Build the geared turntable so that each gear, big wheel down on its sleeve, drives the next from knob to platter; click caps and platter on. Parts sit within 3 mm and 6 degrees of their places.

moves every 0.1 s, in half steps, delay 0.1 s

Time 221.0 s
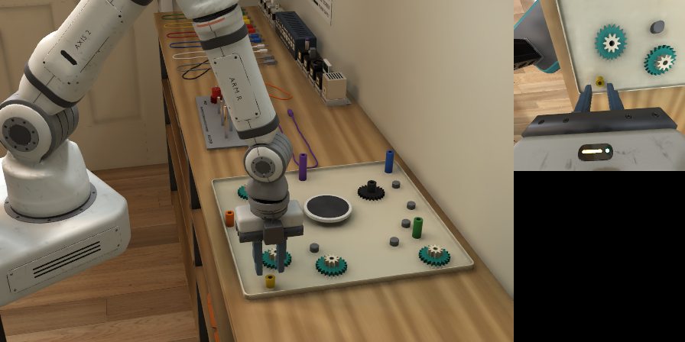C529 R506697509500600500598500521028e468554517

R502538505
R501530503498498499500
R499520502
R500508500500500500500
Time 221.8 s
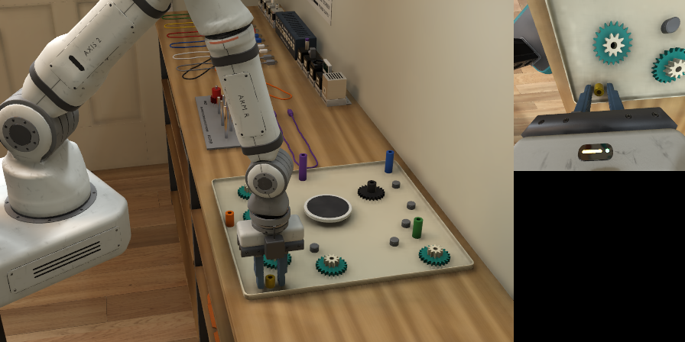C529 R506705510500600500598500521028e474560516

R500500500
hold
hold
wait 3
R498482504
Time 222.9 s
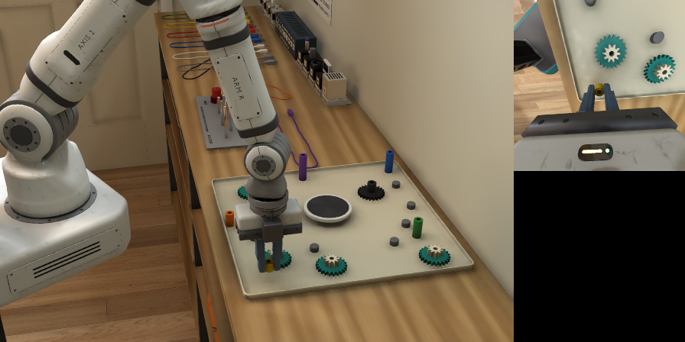C529 R505697515500600500598500521017e469555519

R482448605
R478458610
R479464613
R478468614
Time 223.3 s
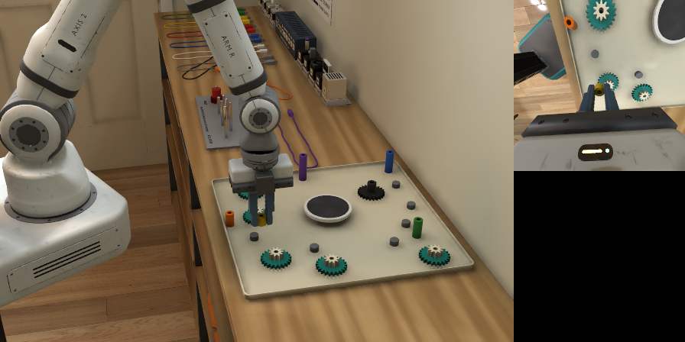C529 R501687536500600499598500521017e459547532

R480472615502502501500
R479476617
R479478617
R477480616
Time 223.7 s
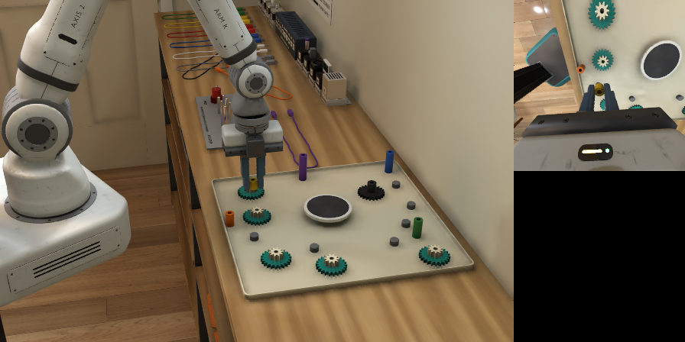C529 R497681559500600499598500521017e452544544

R479480617
R478482619
R478484619
R478488619
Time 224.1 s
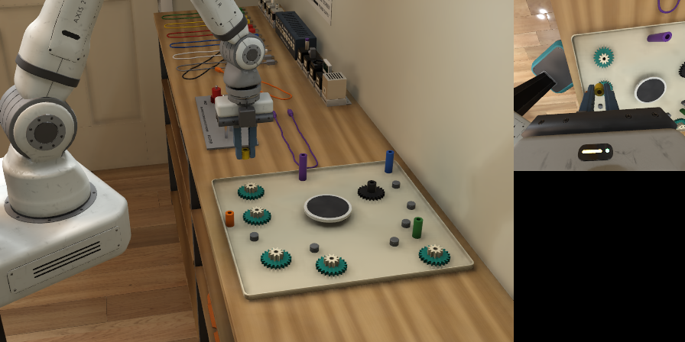C529 R493677582500600499598500521017e447543554

R479490617502502501500
R479490617
R478490619
R478494619502500501500
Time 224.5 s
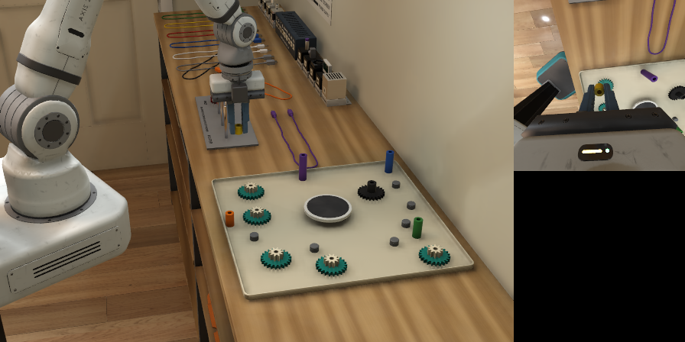C529 R489675603500600499598500520017e444546564

R478496619
R479498617
R477498616
R477500616
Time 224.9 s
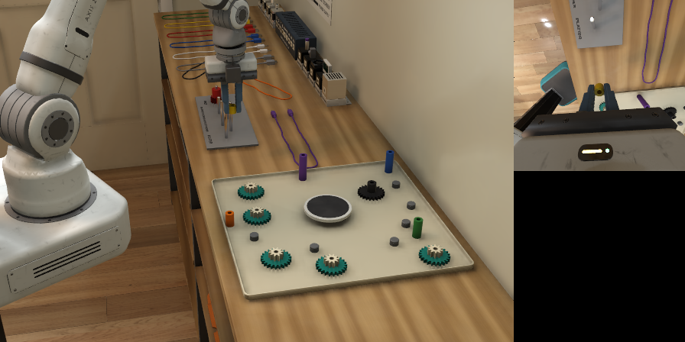C529 R484674630500600499598500519017e443551576

R477502616502502501500
R477506616
R477508616
R478512614
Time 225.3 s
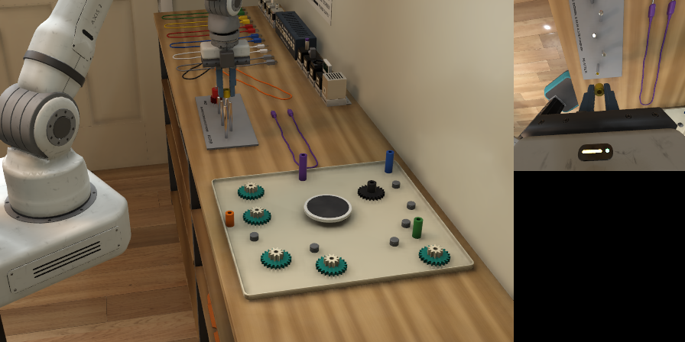C529 R480675654500600499598500519017e442559589

R478518614
R479524613
R480532609
R481546596
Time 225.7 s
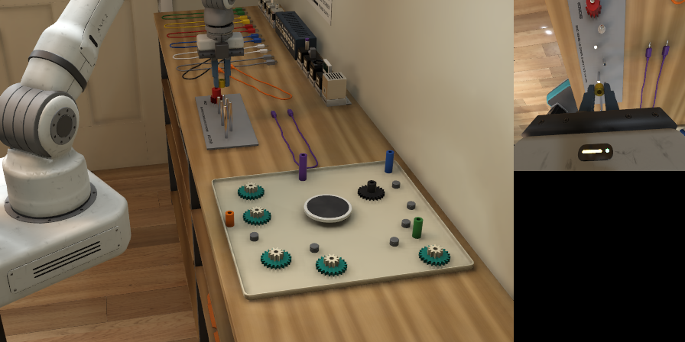C529 R475679677500600499598500519017e441572603

R485556578
R490552550
R497538523
R500520504
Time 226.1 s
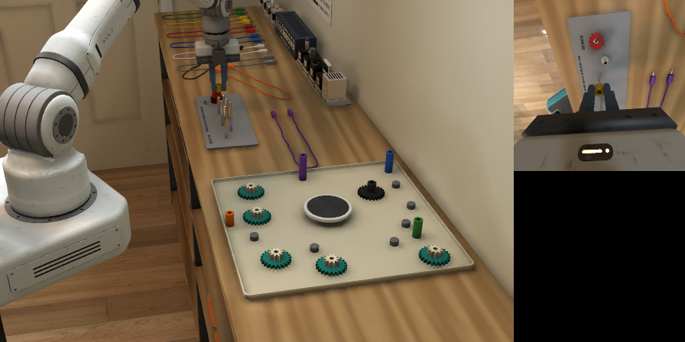C529 R473688691500600499598500519017e441589614

hold
R500500500
hold
hold
R498502499
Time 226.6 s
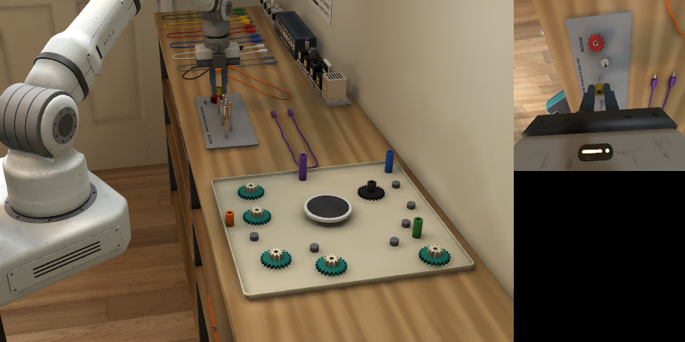C529 R473691692500600500598500519017e441590615

R498504499
R498506499
R498506499
R498508499
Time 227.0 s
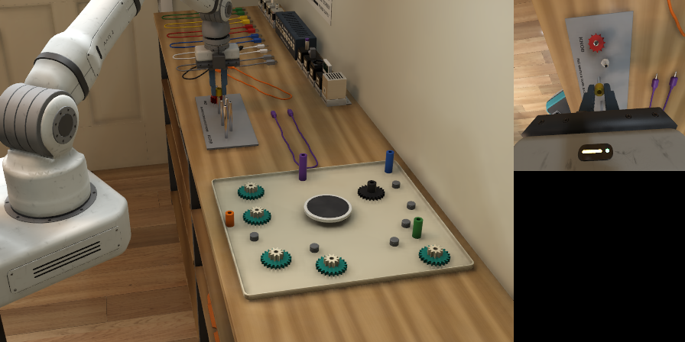C529 R473692691500600500598500519017e441591615

R500508500
R500510500
R500508500
R500508500
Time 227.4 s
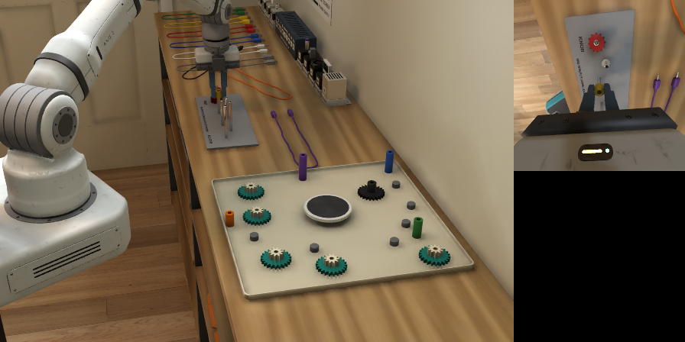C529 R473693691500600500598500519017e441592615

hold
hold
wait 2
R500516500
R500532500
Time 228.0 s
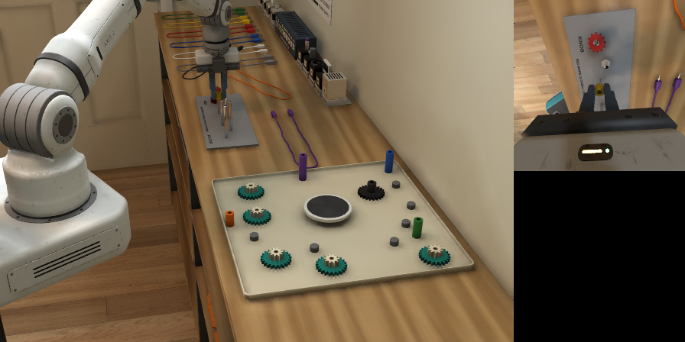C529 R473694691500600500598500519017e441592616

R500546500
R500544500
R500536500
R500522500
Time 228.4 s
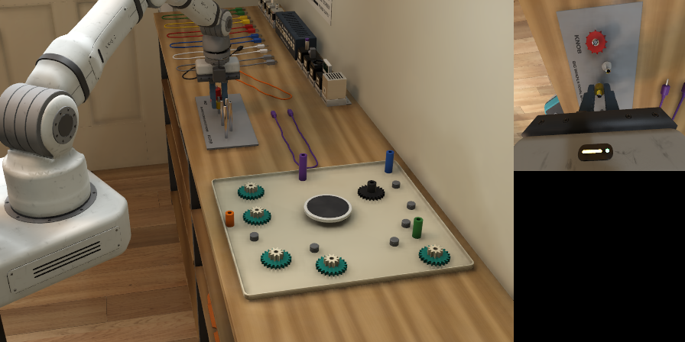C529 R473702691500600500598500519017e442596617

R500510500
hold
hold
R500500500500500500515
R500500500500500500511
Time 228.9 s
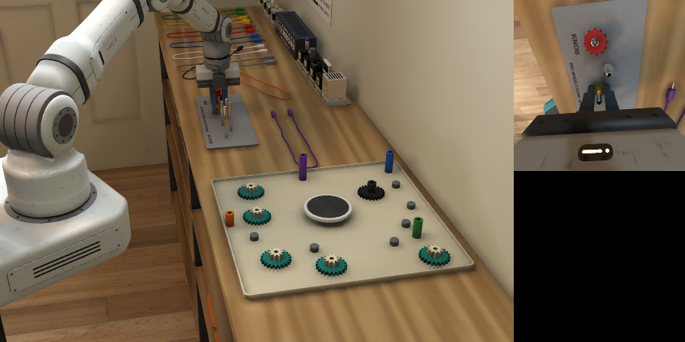C529 R473705691500600500598500519017e442598618

hold
hold
hold
hold
R500480500
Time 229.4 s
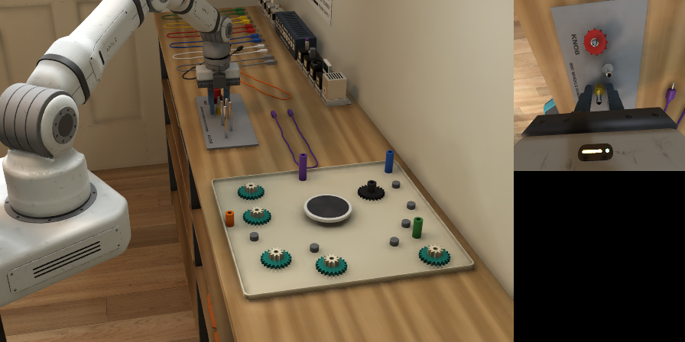C529 R473705691500600500598500519028e442598618

R499456497
R500420494
R501402483
R504402454
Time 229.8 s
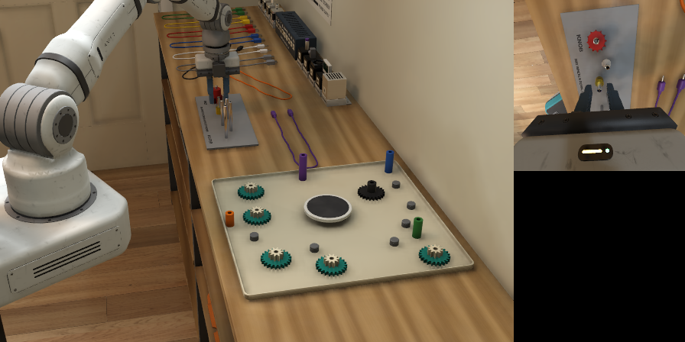C529 R473694691500600500598500519028e441593616

R507422421
R511442396
R513460386
R511474381499502502500
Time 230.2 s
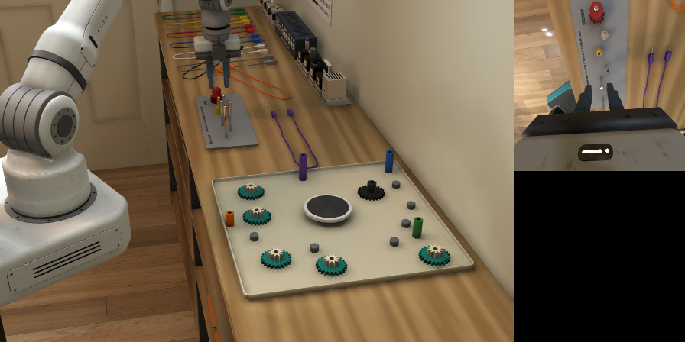C529 R474679674500600500598500519028e440574605

R511482381
R512488379
R512492379498500499500
R512496379
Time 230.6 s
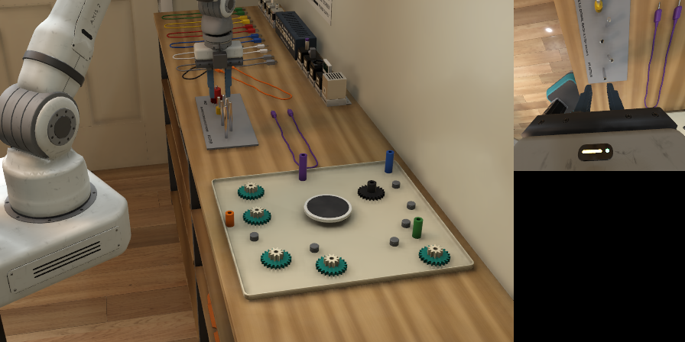C529 R476676650500600501598500518028e440559590

R512500379
R512504379
R514506378498502499500
R513508380
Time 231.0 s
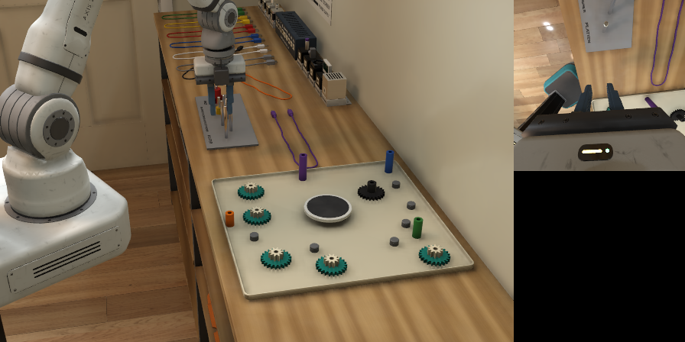C529 R478676625500600500598500518028e440550577

R512510379
R512514379
R512518379
R513522380
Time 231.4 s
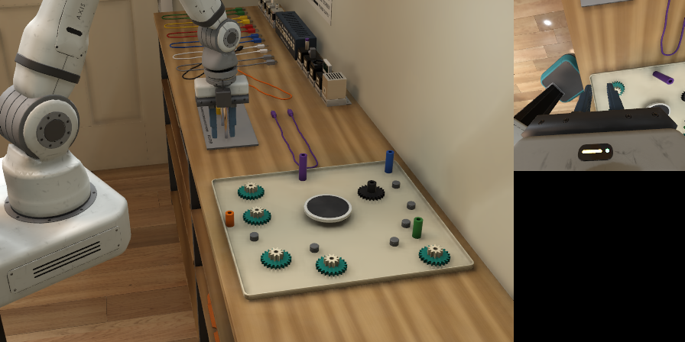C529 R481678600500600500599500517028e441545565

R513524382
R513528382498502499500
R512532384
R511540392
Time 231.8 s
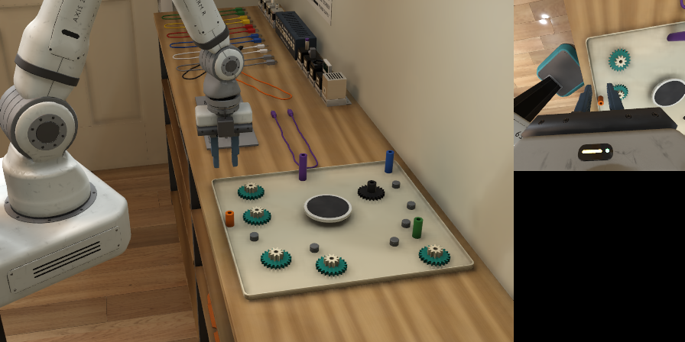C529 R483684576500600500599500516028e445543555

R510546404
R507544436
R505534467
R503520488
